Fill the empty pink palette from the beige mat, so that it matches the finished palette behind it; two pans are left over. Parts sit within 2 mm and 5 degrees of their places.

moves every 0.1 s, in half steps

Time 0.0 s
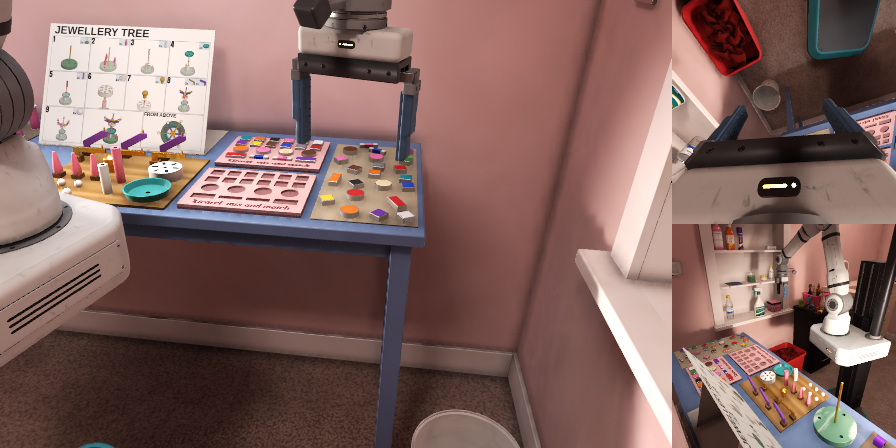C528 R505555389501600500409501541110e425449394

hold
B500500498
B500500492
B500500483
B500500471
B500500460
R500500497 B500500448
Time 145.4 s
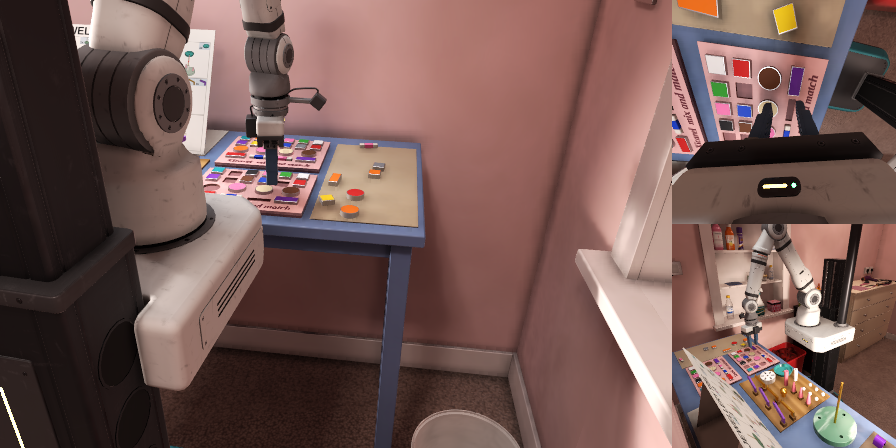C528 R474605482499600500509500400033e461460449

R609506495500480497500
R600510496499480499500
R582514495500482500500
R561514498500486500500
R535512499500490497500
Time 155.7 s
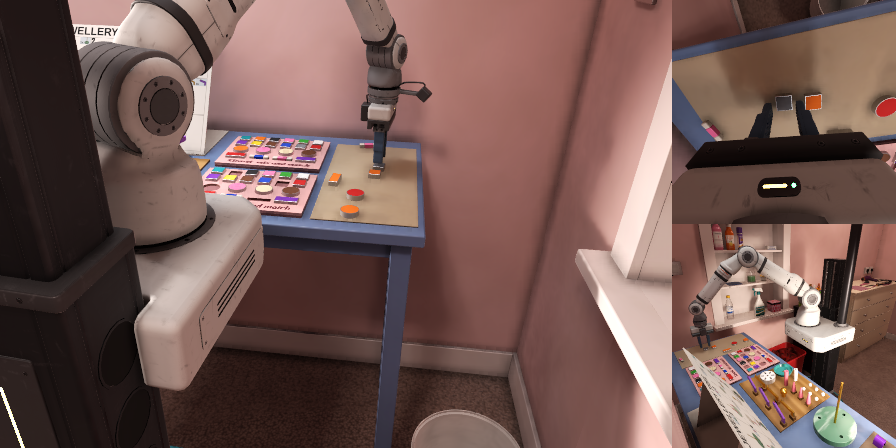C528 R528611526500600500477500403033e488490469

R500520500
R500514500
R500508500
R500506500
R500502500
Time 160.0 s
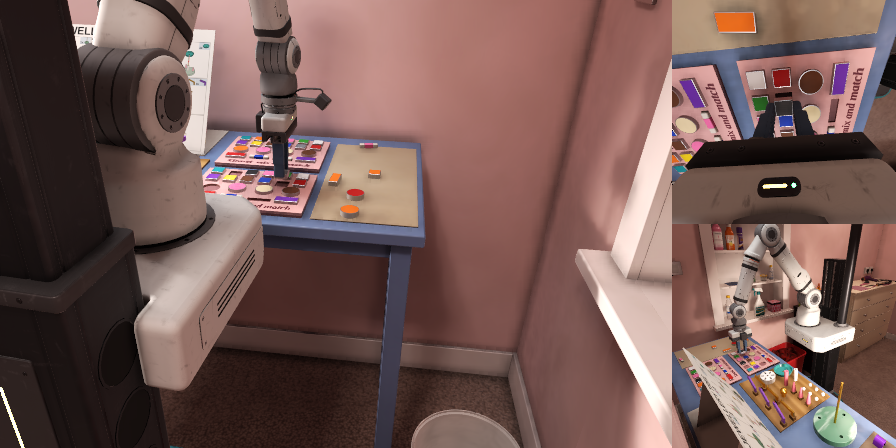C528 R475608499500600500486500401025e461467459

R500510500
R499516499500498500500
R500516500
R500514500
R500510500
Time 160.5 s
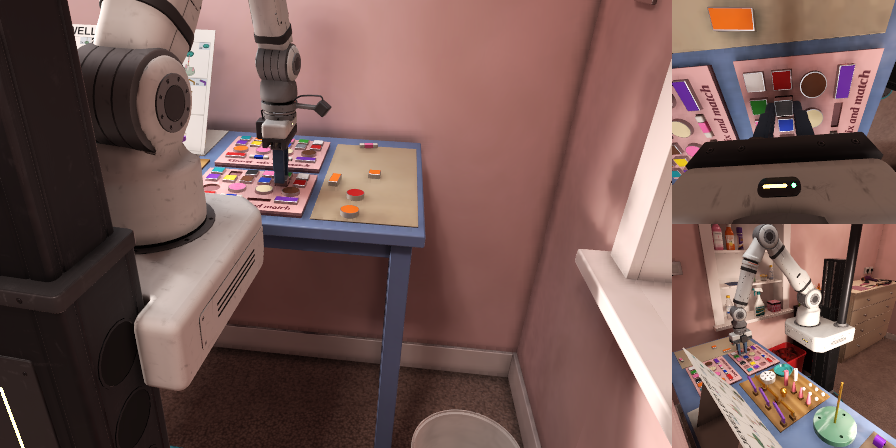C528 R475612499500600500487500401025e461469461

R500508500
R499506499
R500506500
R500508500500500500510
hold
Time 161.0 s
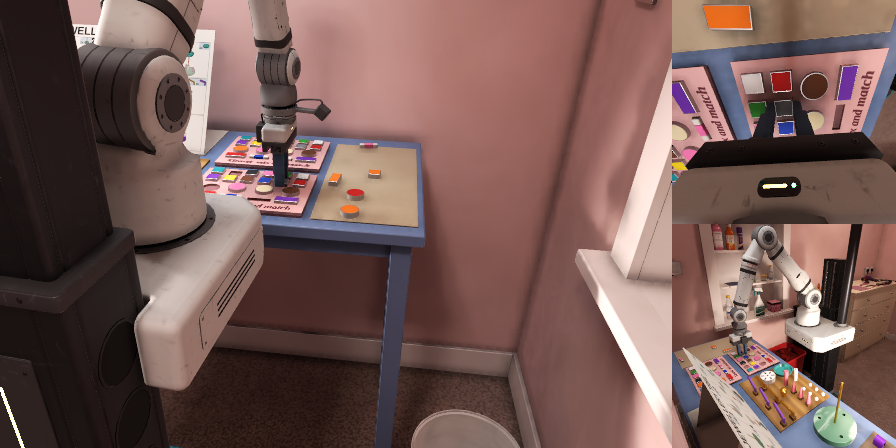C528 R474614499500600500487500401025e462470463

hold
hold
hold
R500500500500500500492
hold
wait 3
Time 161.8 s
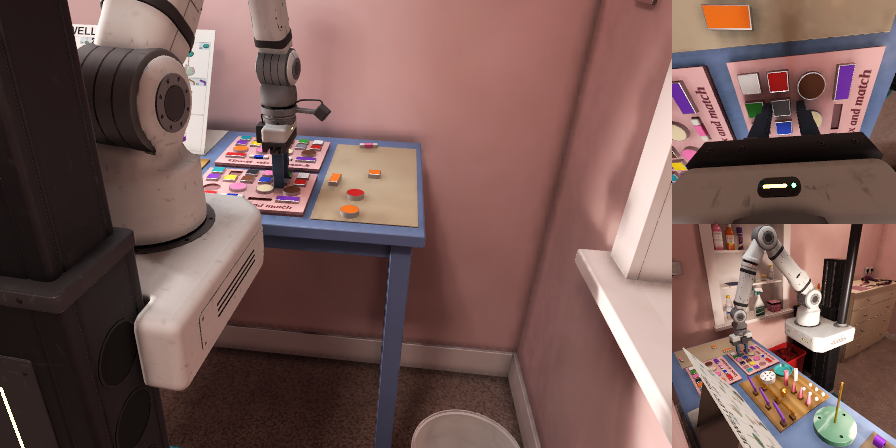C528 R474614499500600500487500401032e462470463

hold
hold
hold
R500492497
R501482499
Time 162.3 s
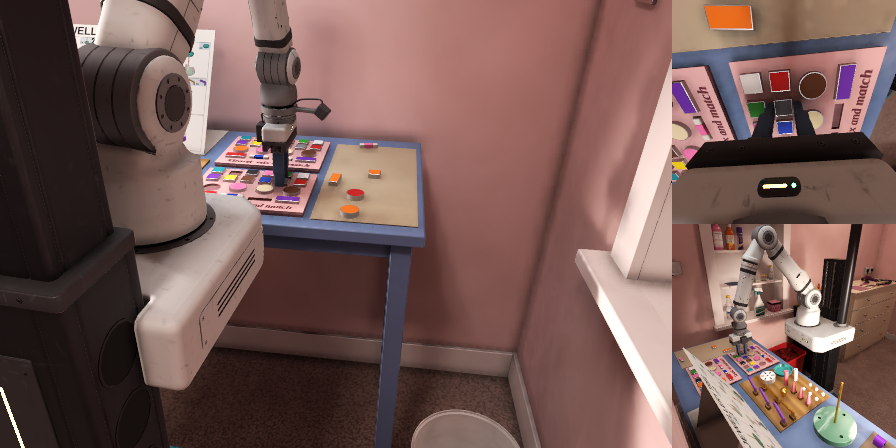C528 R474613499500600500487500401027e462470462

R511468502
R526460507500502500500
R553464518
R578472527500502500506
R600486533500502500500
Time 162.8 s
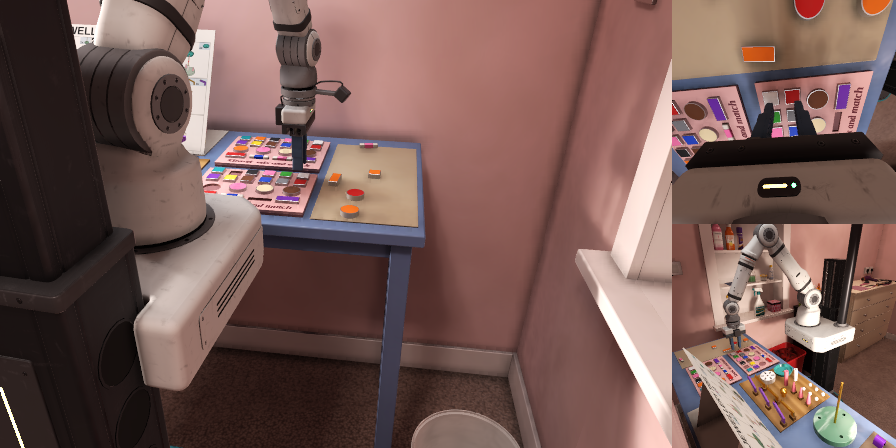C528 R486605503500600500486500401033e465467458

R608494535500504500500
R611500535500504500500
R610502536
R607506534500502500500
R598510531500504500500
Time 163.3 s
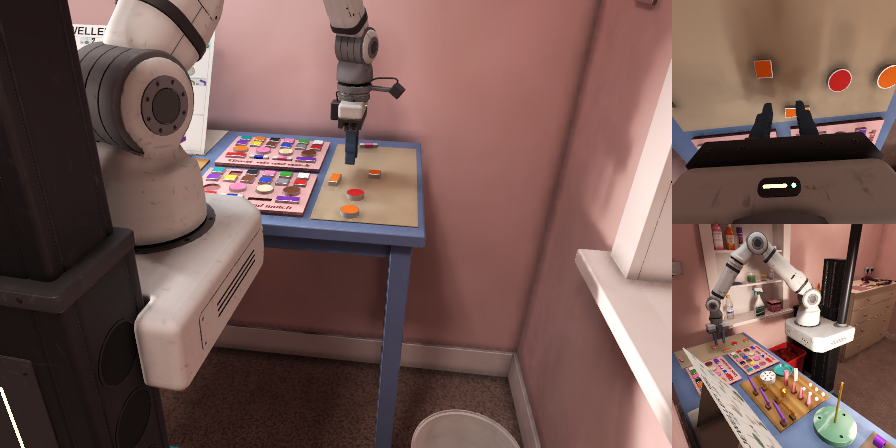C528 R513605512500600500483500401033e479475460

R582514525
R561514519
R533510511
R514506505
R503504500
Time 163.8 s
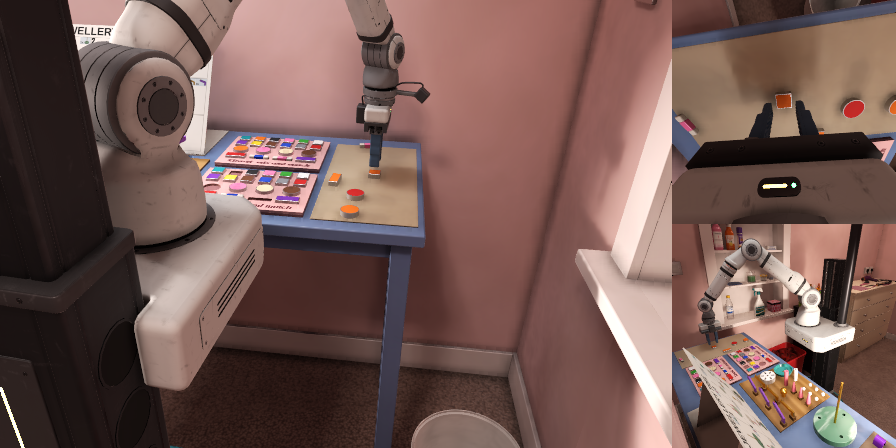C528 R524608515500600500482500402033e486483463

R501502501
hold
hold
hold
R500506500500502500500
R500514500
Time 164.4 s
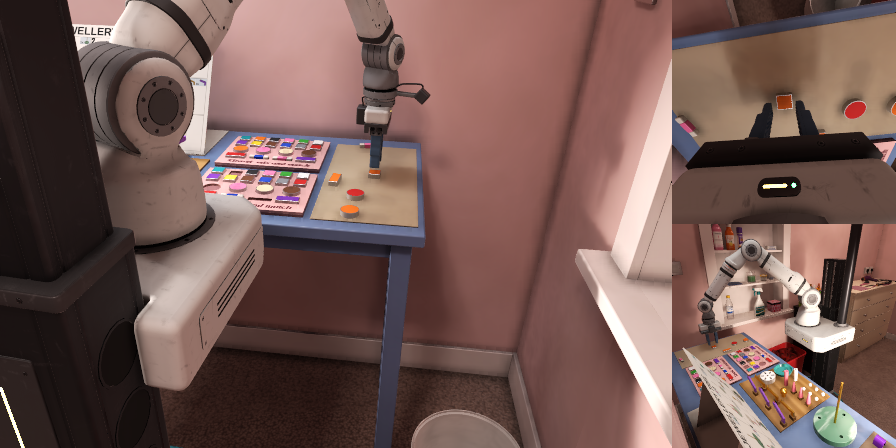C528 R524609516500600500481500402033e487483463

R500522500
R499524501
R499522499
R500516500
R500508500
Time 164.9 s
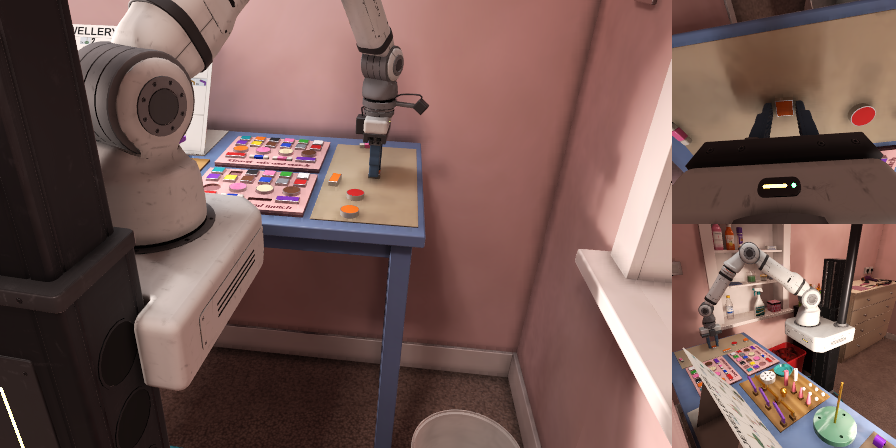C528 R524614516500600500481500402033e488486465

R500504500
hold
R500500500500500500487
R500500500
hold
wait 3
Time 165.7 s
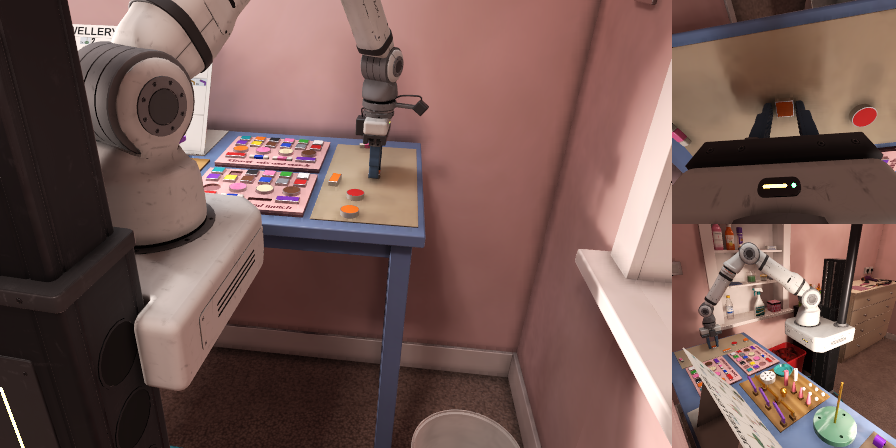C528 R524614516500600500481500402031e488487465

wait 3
R500500500500500500494
hold
hold
R500490500
R497478500
R489464498
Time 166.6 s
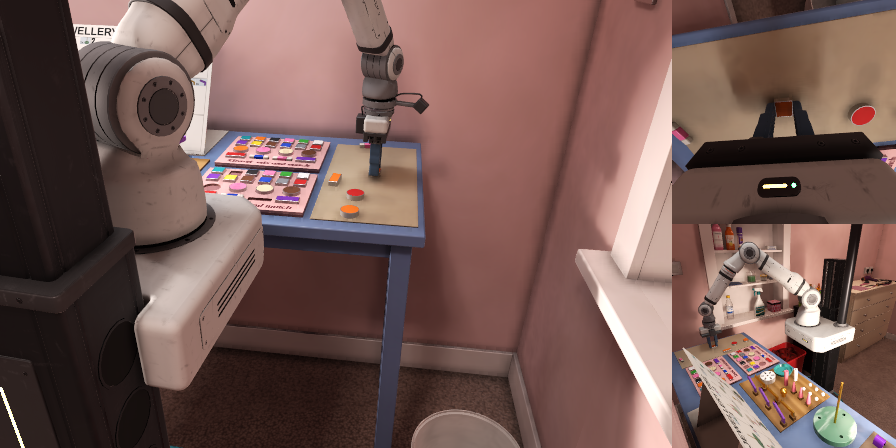C528 R524613516500600500481500402025e487485465

R473458497
R446462497
R419470497500498500500
R399484496
R389494495500498500500
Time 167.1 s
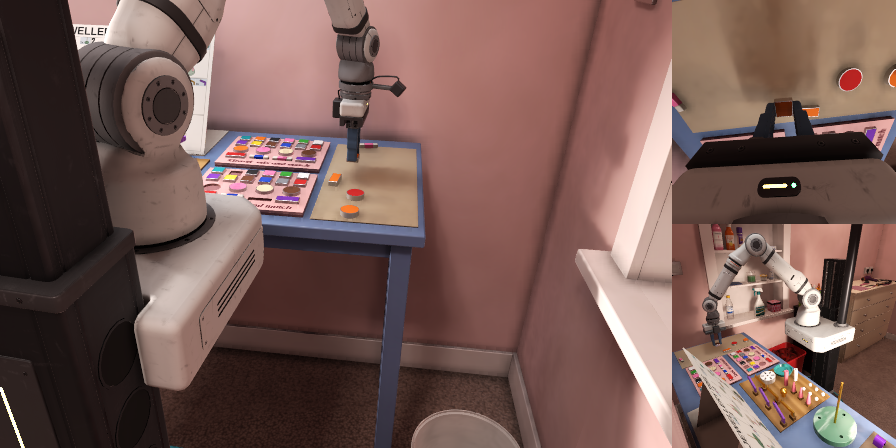C528 R509605515500600500482500402025e478476462

R385500494
R384500495500498500500
R386498495
R386498495499498501500
R386498495499498501500
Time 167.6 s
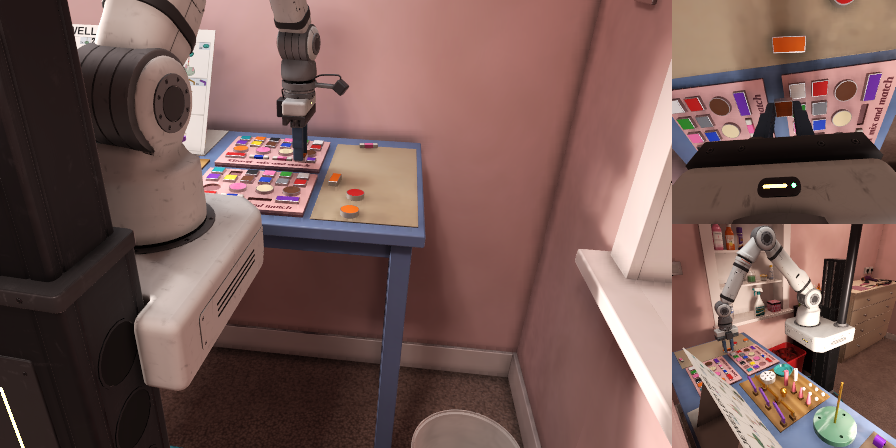C528 R481605514501600500483500401025e462470463

R386500495
R391502496501498501500
R396502496501498501500
R412506496
R433508497500498500500
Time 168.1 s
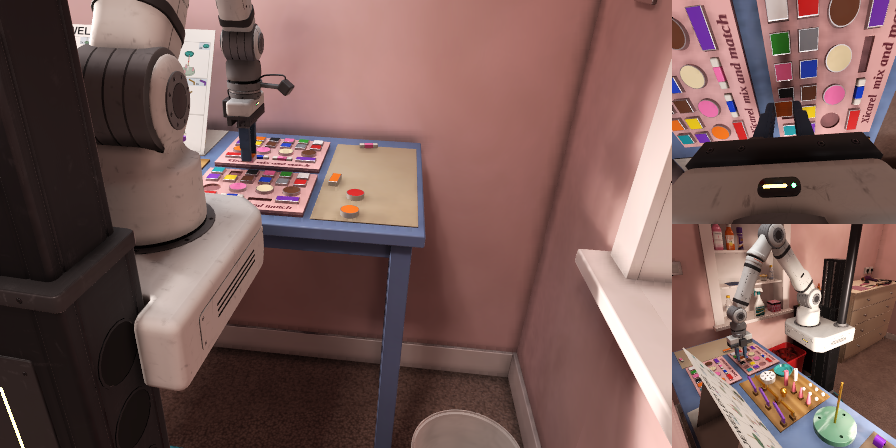C528 R454605513500600500485500401025e448468463

R459512498
R477512498499498501500
R490512499
R497508500
hold
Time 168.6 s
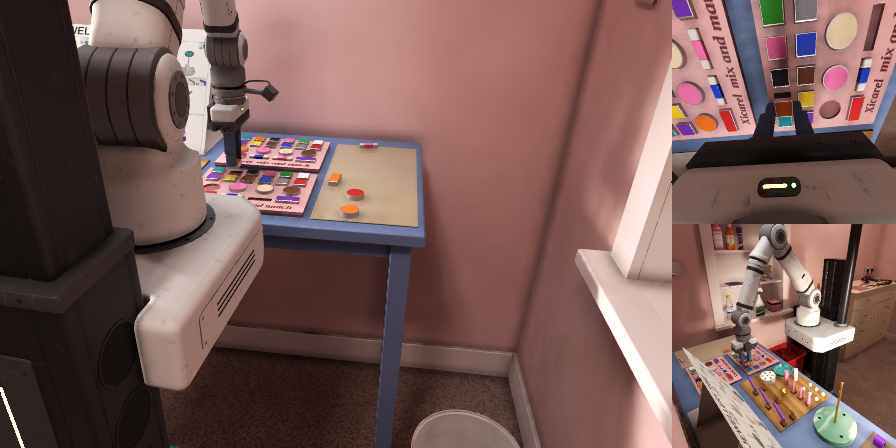C528 R448608512500600500486499401025e445469465

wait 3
R500500500
hold
hold
R501504501
R501510501500498500500
R503516500
R501518499
